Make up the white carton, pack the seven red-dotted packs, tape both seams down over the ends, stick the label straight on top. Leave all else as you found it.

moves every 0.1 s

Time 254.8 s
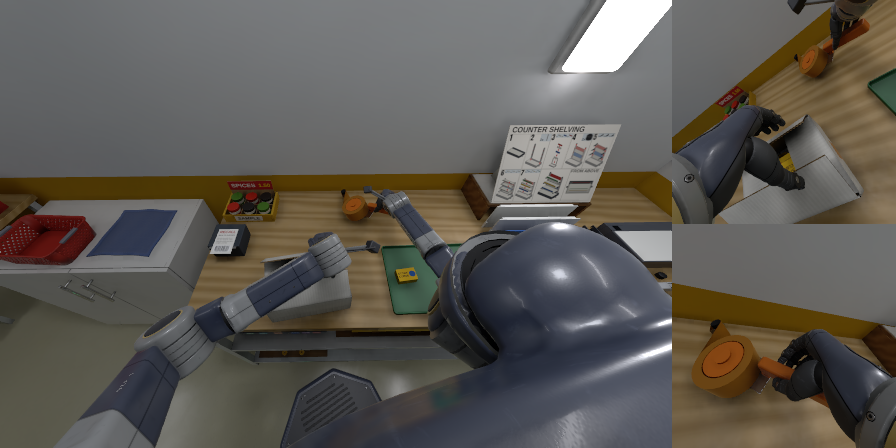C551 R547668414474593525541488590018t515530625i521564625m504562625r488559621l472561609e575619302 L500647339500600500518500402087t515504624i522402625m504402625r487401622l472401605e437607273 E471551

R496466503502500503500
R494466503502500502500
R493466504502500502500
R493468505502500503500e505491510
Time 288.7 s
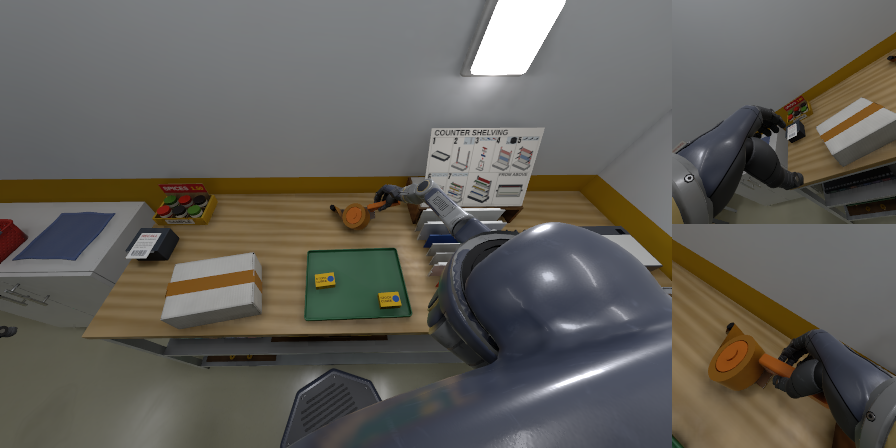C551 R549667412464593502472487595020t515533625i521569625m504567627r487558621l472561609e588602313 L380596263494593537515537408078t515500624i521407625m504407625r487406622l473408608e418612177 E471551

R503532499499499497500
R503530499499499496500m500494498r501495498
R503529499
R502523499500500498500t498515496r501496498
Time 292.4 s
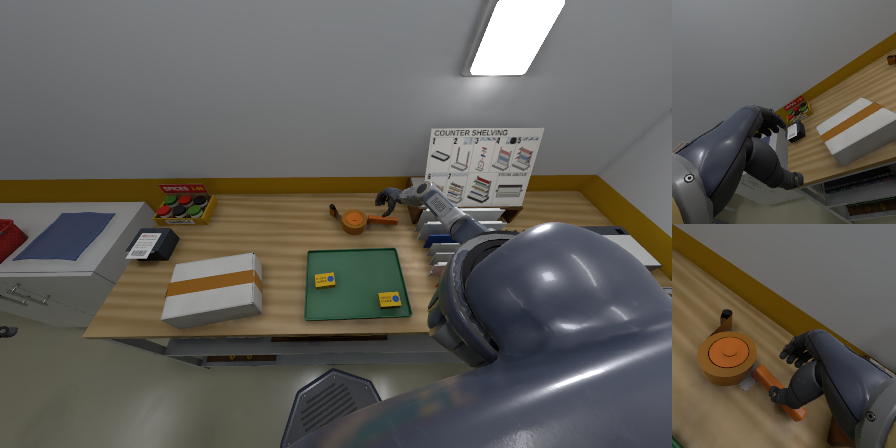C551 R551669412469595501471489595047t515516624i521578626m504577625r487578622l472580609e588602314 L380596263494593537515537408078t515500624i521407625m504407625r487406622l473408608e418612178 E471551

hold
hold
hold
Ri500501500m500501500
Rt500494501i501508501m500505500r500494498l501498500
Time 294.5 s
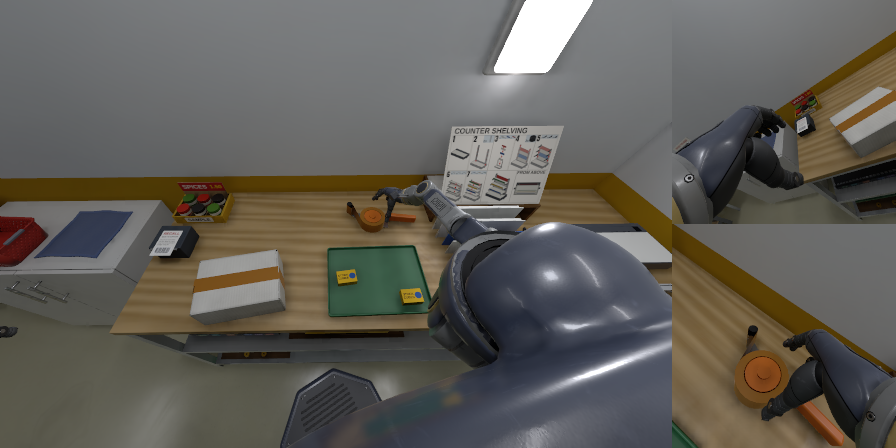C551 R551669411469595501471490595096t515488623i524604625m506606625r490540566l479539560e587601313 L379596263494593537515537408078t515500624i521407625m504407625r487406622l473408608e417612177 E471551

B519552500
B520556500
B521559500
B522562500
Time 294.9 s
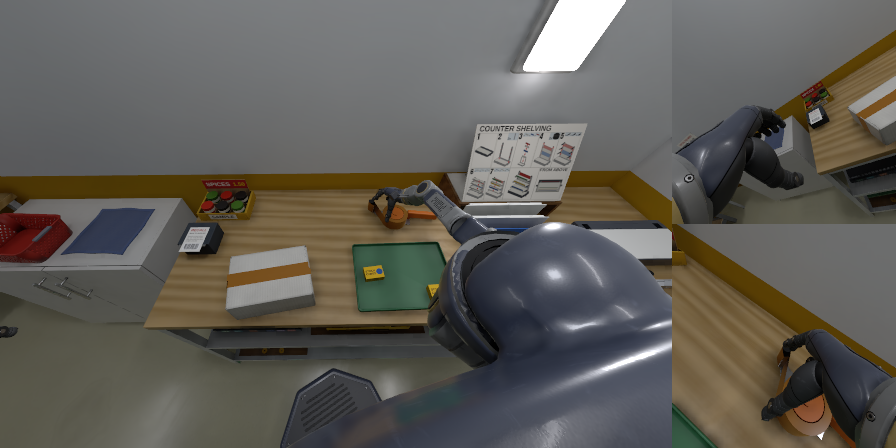C551 R551669411469595501471489595096t515488623i524604625m506606625r490540566l479539560e588601313 L379596263494593537515537408078t515500624i521407625m504407625r487406622l473408608e418612177 E471551

B522564500
B523566500
B524566500
B523566500
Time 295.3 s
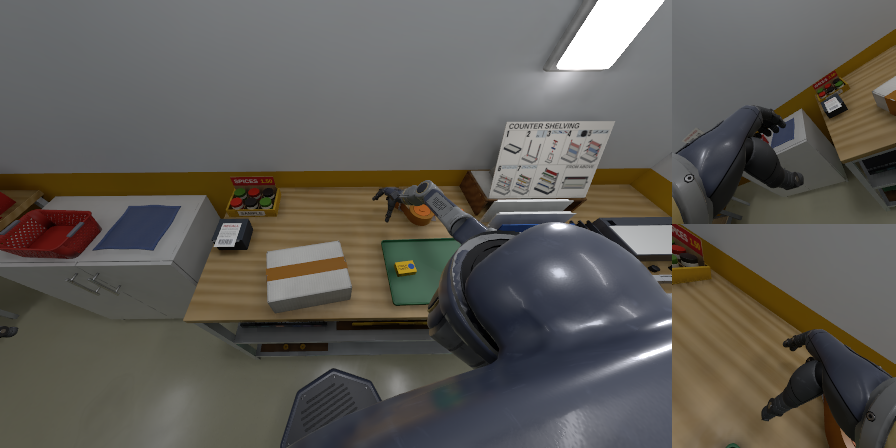C551 R551669412469595501471489595096t515488623i524604625m506606625r490540566l479539560e588602314 L380596263494593537515537408078t515500624i521407625m504407625r487406622l473408608e418612178 E471551

B523565501
B523564501
B522562500
B521559499
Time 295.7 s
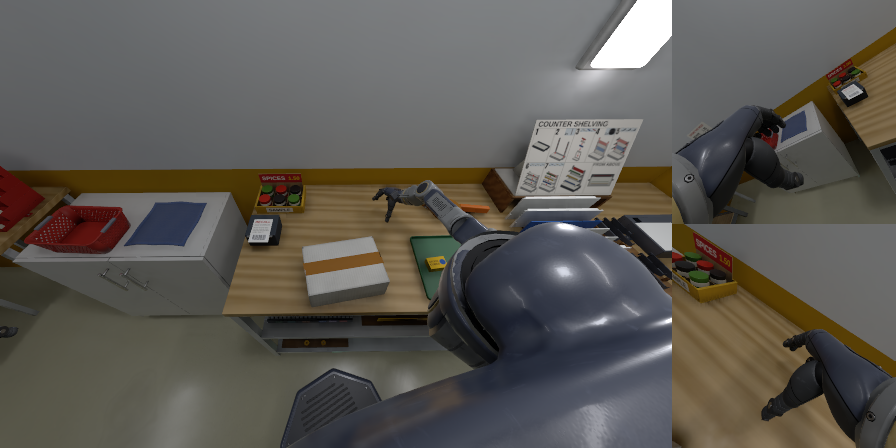C551 R552669411469595501471490595096t515488623i524604625m506606625r490540566l479539560e589601313 L380596263494593537515537408078t515500624i521407625m504407625r487406622l473408608e419612177 E471551

B520556500
B518552500
B516547500
B515542500
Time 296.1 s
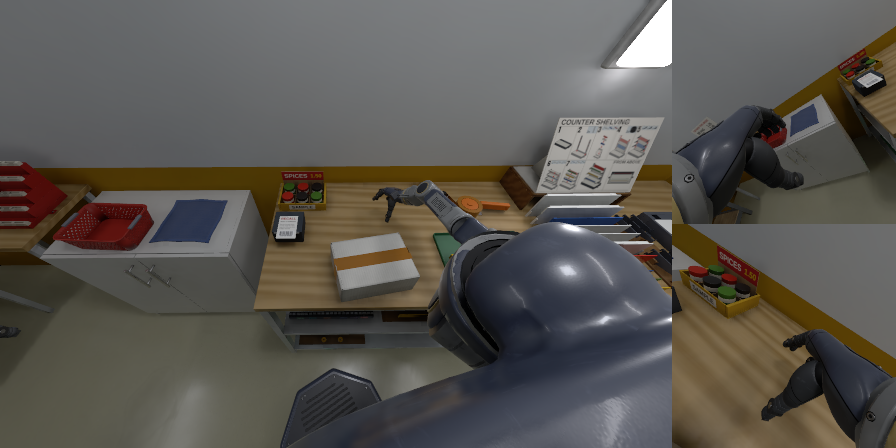C551 R552669411469595501471489595096t515488623i524604625m506606625r490540566l479539560e589601313 L380596263494593537515537408078t515500624i521407625m504407625r487406622l473408608e419612177 E471551

B514537500
B511532500
R502500500 B509526500
B507519500
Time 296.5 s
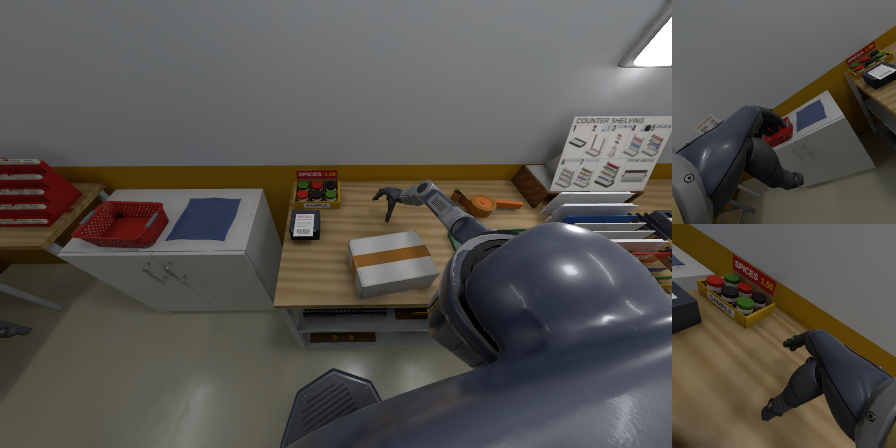C551 R552669411469595501471490595096t515488623i524604625m506606625r490540566l479539560e589601313 L380596263494593537515537408078t515500624i521407625m504407625r487406622l473408608e419612177 E471551

B505512500
B502506500
hold
hold
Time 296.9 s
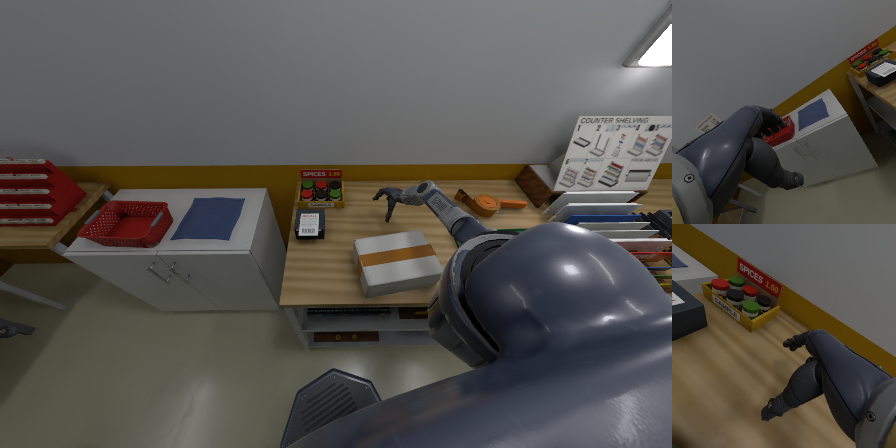C551 R552669411469595501471489595096t515488623i524604625m506606625r490540566l479539560e589601313 L380596263494593537515537408078t515500624i521407625m504407625r487406622l473408608e419612177 E471551

hold
hold
hold
hold
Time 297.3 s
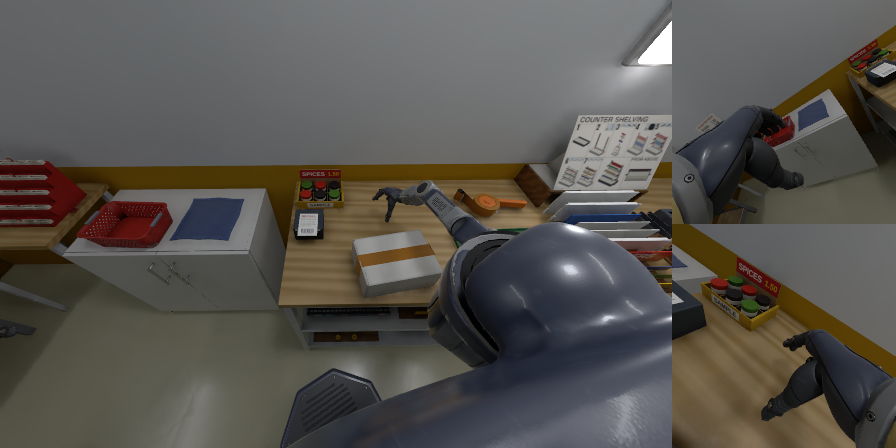C551 R551669411469595501471489595096t515488623i524604625m506606625r490540566l479539560e588601313 L380596263494593537515537408078t515500624i521407625m504407625r487406622l473408608e418612177 E471551

hold
hold
R485500490506503499500t500501500i500499500m500498500
R468500480512506498500t500510501i500490500m500490500
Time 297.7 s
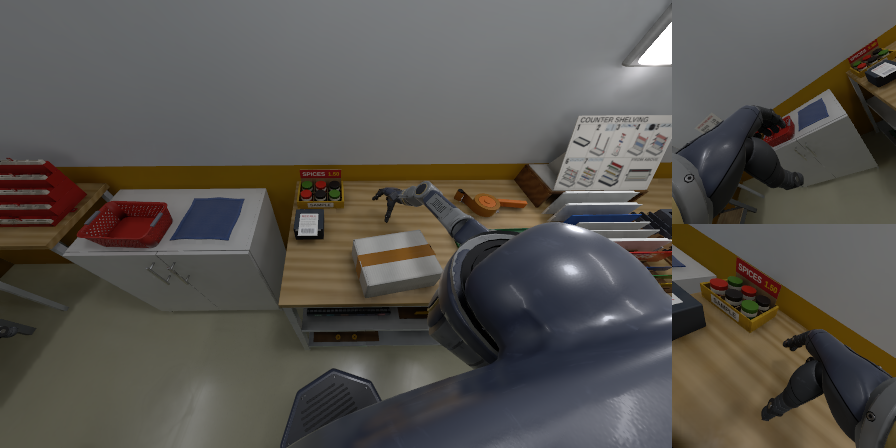C551 R549669410470595505473486595096t515488623i523603625m506606625r490540566l479539560e590603310 L380596263494593537515537408078t515500624i521407625m504407625r487406622l473408608e418612177 E471551

R463500476513506498500t500512501i500489500m500488500
R467499480511504499500t500515501i500491499m500488500
R471498484509503500500t500513500i500490499m500488500e486530474
R476499486508503500500t500512500i500488500m500488500e473541467
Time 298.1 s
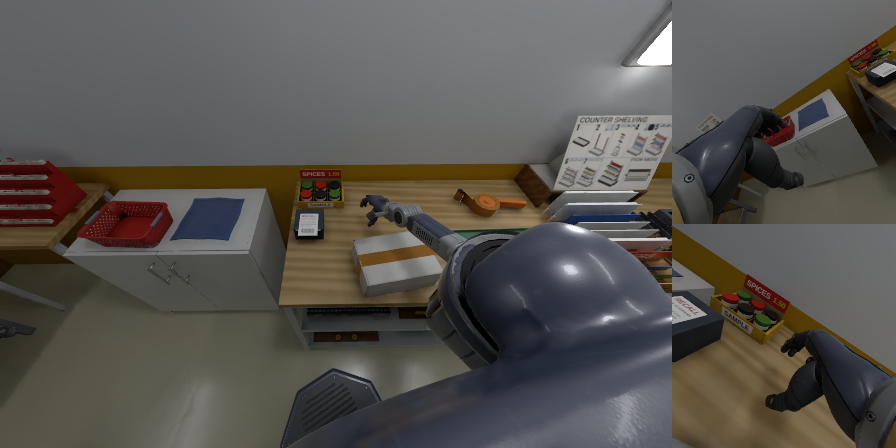C551 R534669403473593523479470593070t515505625i523589625m506590625r490540566l479539560e590611300 L380596263494593537515537408078t515500624i521407625m504407625r487406622l473408608e418612178 E471551

R478500487508504499500t500513500i500487500m500488500e465541465
R473500484510505498500t500512500i500488500m500488500
R467500479513506498500t500510500i500489500m500488500
R466500479513506498500t500508500i500495500m500493500
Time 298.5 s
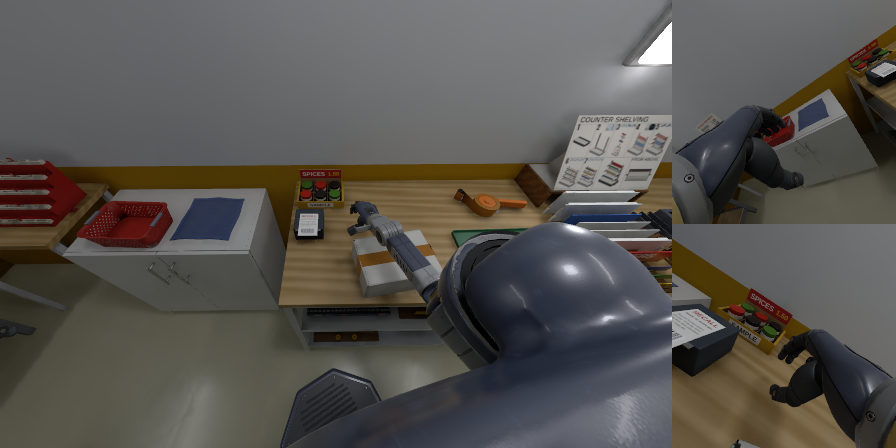C551 R522669396476589540485456589039t515520624i523573625m506575625r490540566l479539560e569629281 L380596263494593537515537408078t515500624i521407625m504407625r487406622l473408608e418612177 E471551

R475501484509504498500t500502500i500496500m500495500
R485502490506502499500t500503500m500497500
R490500494505502499500t501507498i500495499m500495498r500500499l500500499
R491501494504502499500t500501500i501500500m500499500l501500500
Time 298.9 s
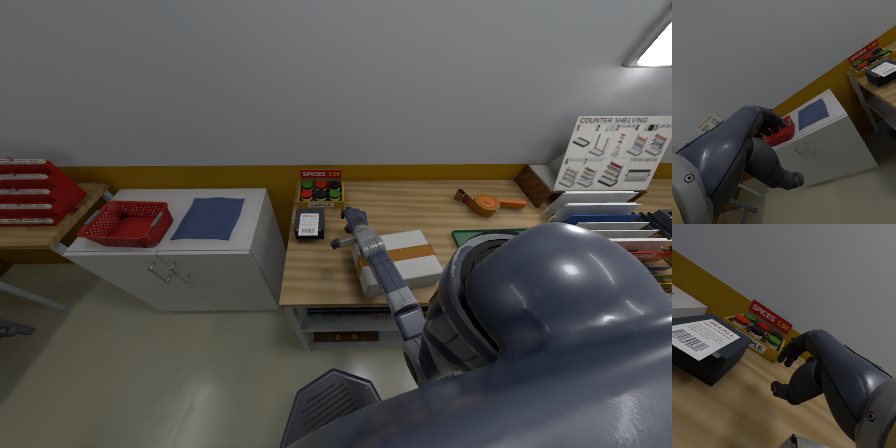C551 R514669392480584550489447584028t515525624i523568625m506569625r490540566l478539559e553634271 L380596264494593537515537408078t515500624i521407625m504407625r487406622l473408608e419612178 E471551

R490500493503502500500t500499500i500501500
R490500493504502500500t500498501l500500501
R490500493504502499500
R490501492504501499500
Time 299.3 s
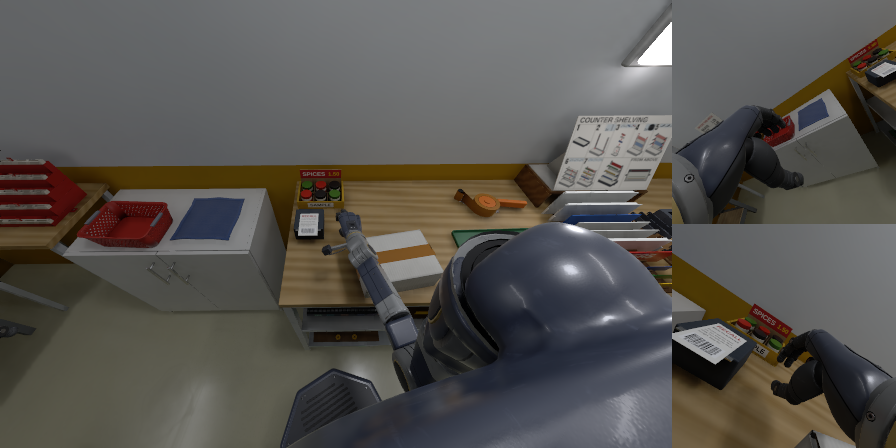C551 R508669389483581555491443581029t515525624i523569625m506569625r490540566l479539560e548634267 L380596264494593537515537408078t515500624i521407625m504407625r487406622l473408608e418612178 E471551

R491500493504502500500
R489501493504502500500
R487502492505502499500
R484502490506503499500
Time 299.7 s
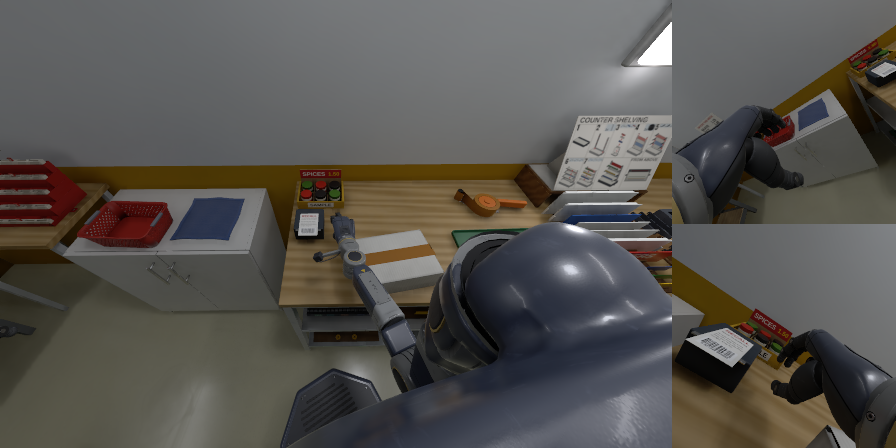C551 R503670386485578561492438578029t515525625i523569625m506569625r490540566l478539560e547634265 L380596264494593537515537408078t515500624i521407625m504407625r487406622l473408608e418612178 E471551

R483501490507503500500
R484502491507502500500
R484502491506502500500
R479505488507504499500
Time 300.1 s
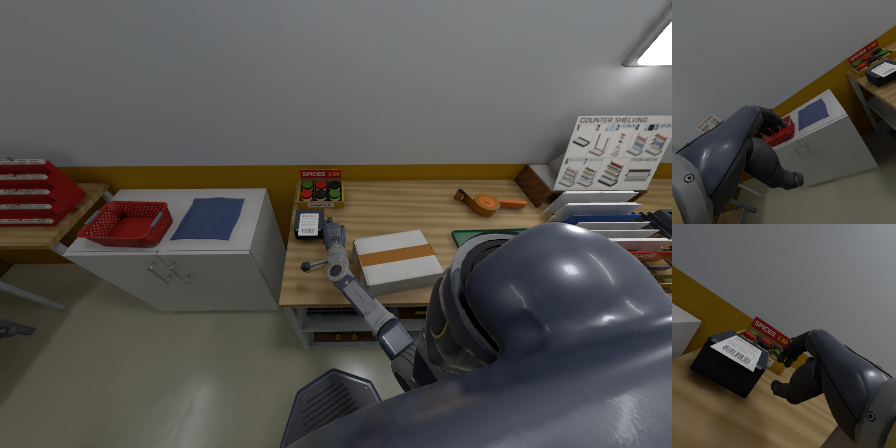C551 R495671382488571569495430571029t515525625i523569625m506569625r490540566l478539560e548634267 L380596264494593537515537408078t515500624i521407625m504407625r487406622l473408608e418612178 E471551

R469510483511506499500
R463514479514506498500
R469511482512505498500
R478506487509505499500
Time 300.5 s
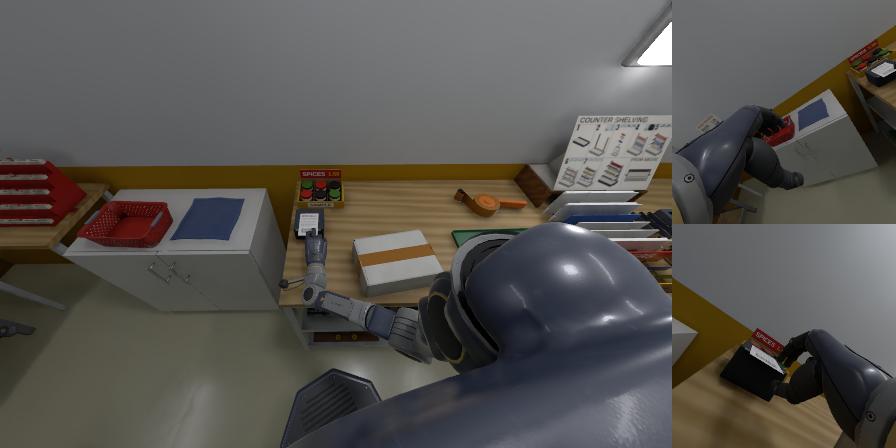C551 R481675375496558581498418558029t515525625i523569625m506569625r490540566l478539560e546633285 L380596264494593537515537408078t515500624i521407625m504407625r487406622l473408608e418612178 E471551

R489503492505503500500
hold
hold
hold
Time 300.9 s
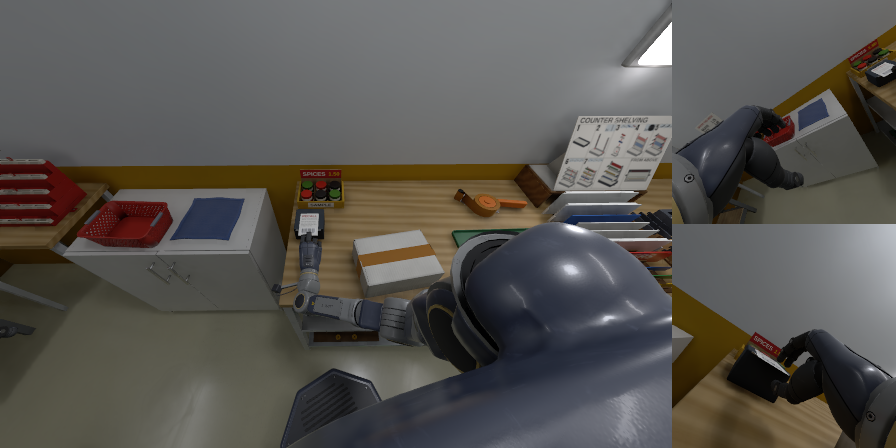C551 R478676373498554584499416554029t515525625i523569625m506569625r490540566l478539560e542631290 L380596263494593537515537408078t515500624i521407625m504407625r487406622l473408608e419612178 E471551

hold
hold
R500500500
R500500501
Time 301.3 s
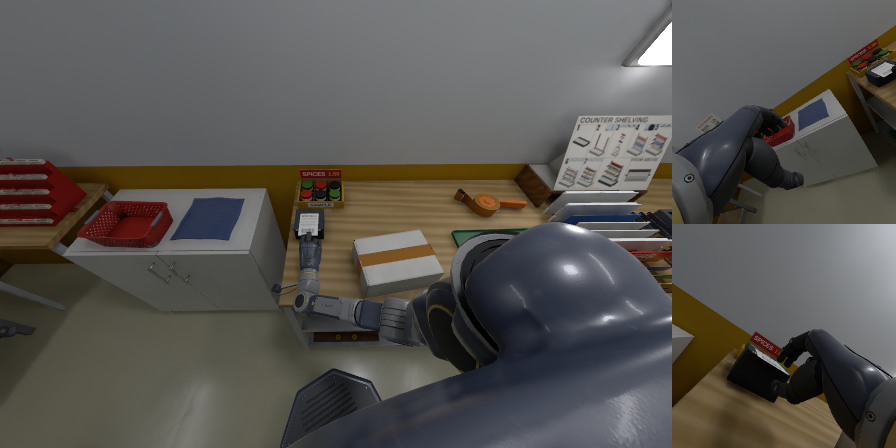C551 R478676373498554584499416554029t515525625i523569625m506569625r490540566l478539560e542631289 L380596264494593537515537408078t515500624i521407625m504407625r487406622l473408608e419612178 E471551

R501500500
hold
hold
hold
R500500510500501500500
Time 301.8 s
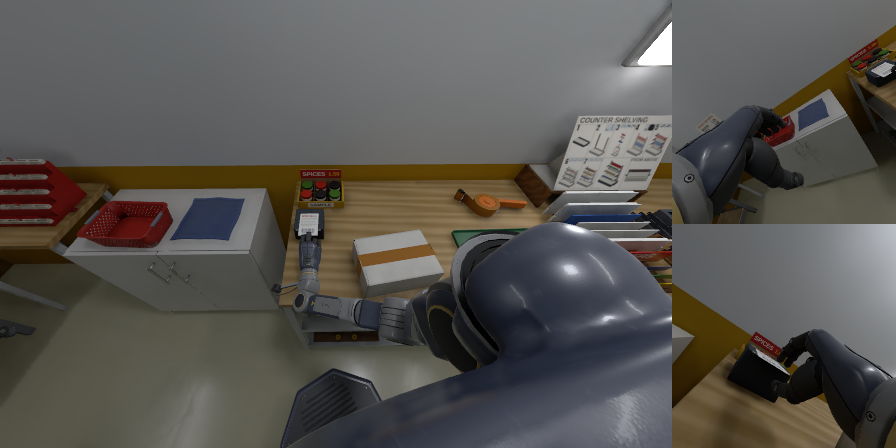C551 R478676373498554584499416554029t515525625i523569625m506569625r490540566l478539560e542631290 L380596263494593537515537408078t515500624i521407625m504407625r487406622l473408608e419612178 E471551

R498500520500502500500
R498499523500502500500
R500499520
R501499515
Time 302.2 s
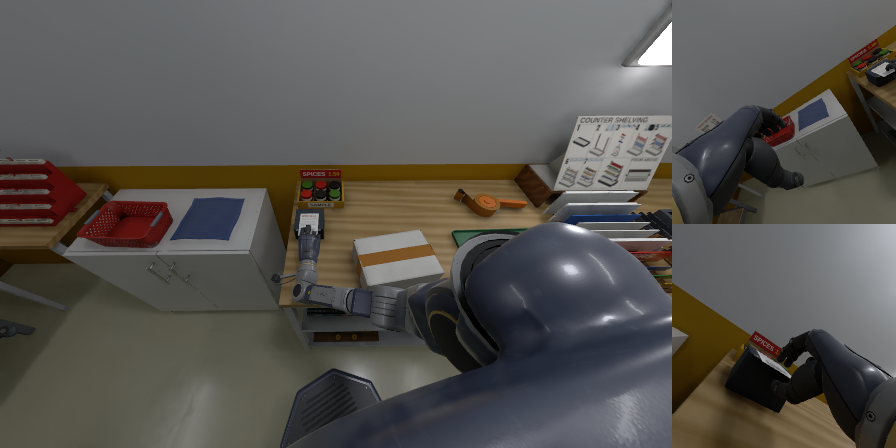C551 R477676382500554584500416554029t515525625i523569625m506569625r490540566l478539560e537629296 L380596263494593537515537408078t515500624i521407625m504407625r487406622l473408608e419612177 E471551

R502499510
hold
hold
hold
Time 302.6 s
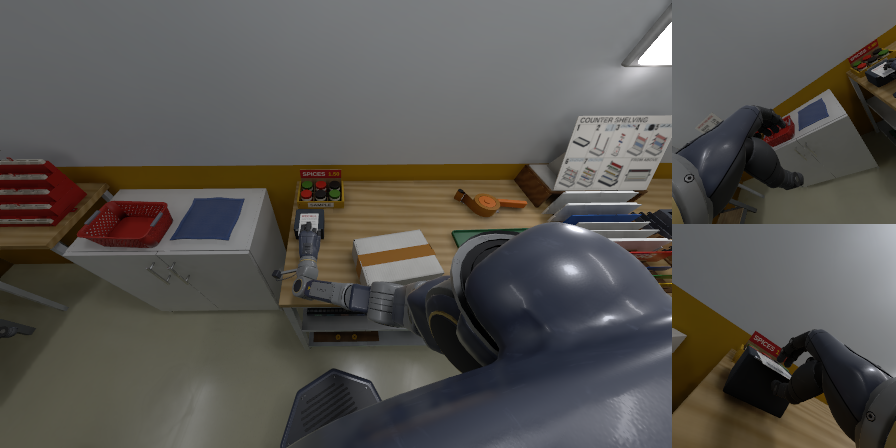C551 R477676385500554584500416554029t515525625i523569625m506569625r490540566l478539560e536628298 L380596263494593537515537408078t515500624i521407625m504407625r487406622l473408608e419612178 E471551

R501500500
hold
hold
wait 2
R502499499
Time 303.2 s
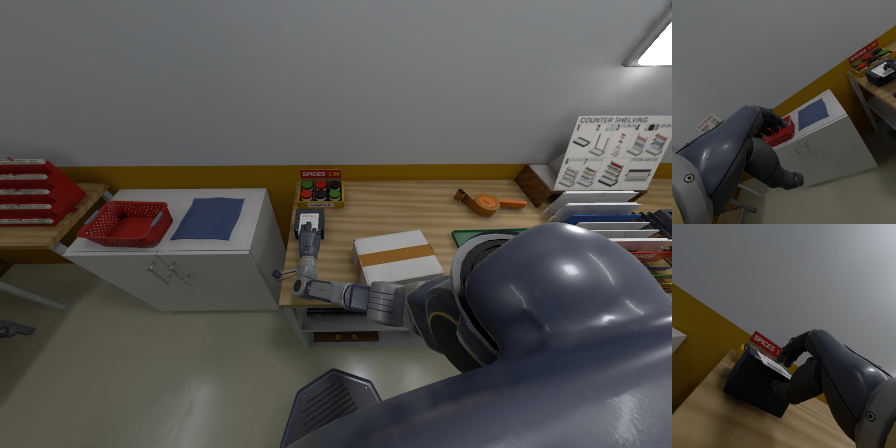C551 R477676385500554584500416554029t515525625i523569625m506569625r490540566l478539560e535628298 L380596263494593537515537408078t515500624i521407625m504407625r487406622l473408608e419612178 E471551

hold
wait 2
Rt500506500i500496500m500495500
hold
Rt500506500i500496500m500495500
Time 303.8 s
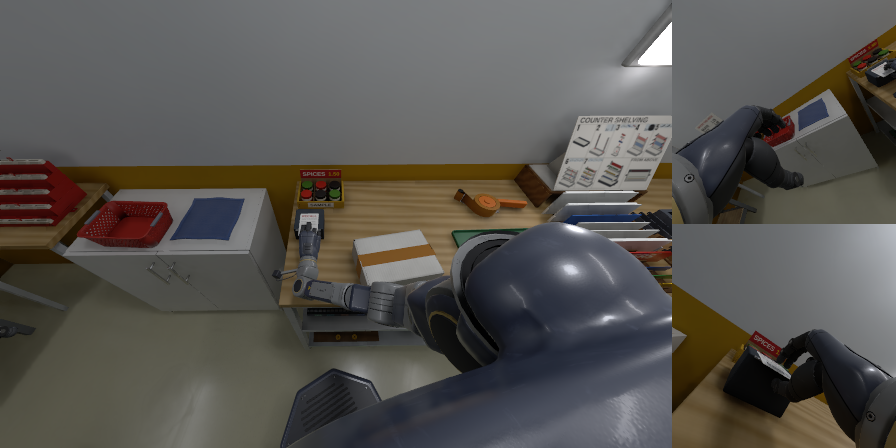C551 R477676385500554584500416554021t515529625i523566625m506565625r490540566l478539560e536628298 L380596263494593537515537408078t515500624i521407625m504407625r487406622l473408608e419612178 E471551

Rt500505500i500496500m500495500
Rt500505500i500496500m500495500
Rt500505500i500496500m500495500
Rt500505500i500496500m500495500
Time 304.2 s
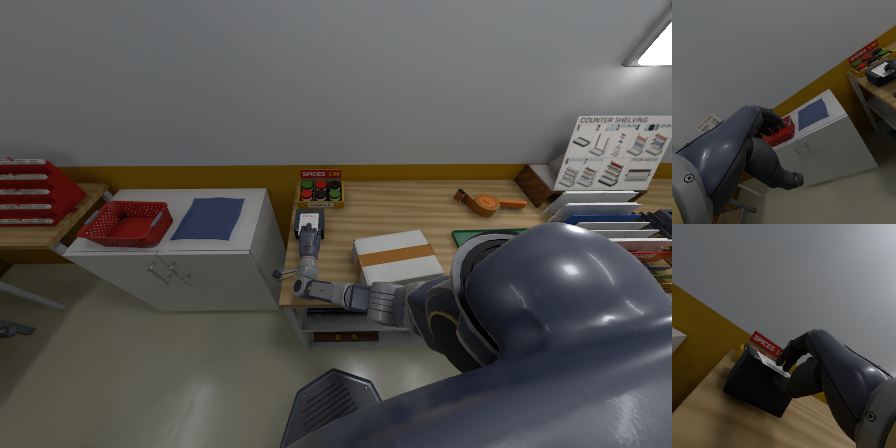C551 R477676385500554584500416554010t515535625i523561625m506559625r490540566l478539560e536628298 L380596263494593537515537408078t515500624i521407625m504407625r487406622l473408608e419612178 E471551

Rt500505500i500496500m500495500
Rt500505500i500496500m500495500
Rt500506499i500496500m500499499
Rt500505499i500495500
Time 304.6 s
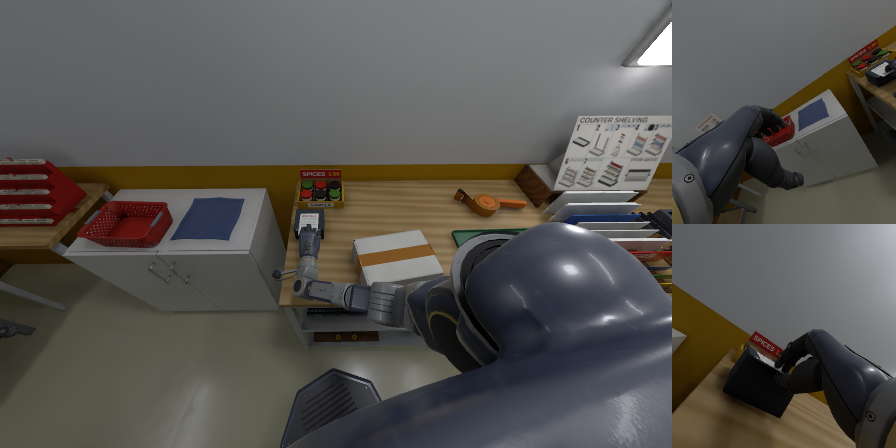C551 R477676385500554584500416554002t515539625i524557625m506557626r490540566l478539560e536628298 L380596263494593537515537408078t515500624i521407625m504407625r487406622l473408608e419612178 E471551

Rt500502499i500498500m500497499
Rt500505498i499498499m500495498l501500499
Rt501510497i499497498m500493498r500500498l501500497
Rt501513496i499495498m499492497r500500497
